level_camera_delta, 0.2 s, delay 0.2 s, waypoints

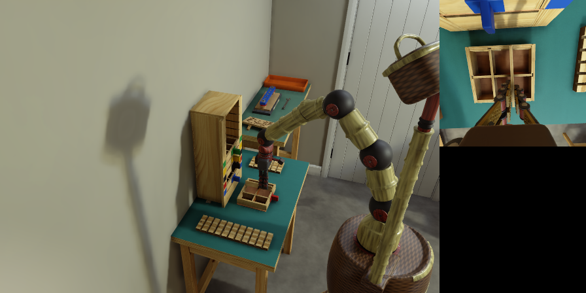R 187 1201 1410, 1 100 -1, 38 0 92, 5. Base. Camera 1268, -2 56 82, 100 3 0

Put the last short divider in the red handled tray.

R500510501500500501495 B500500500
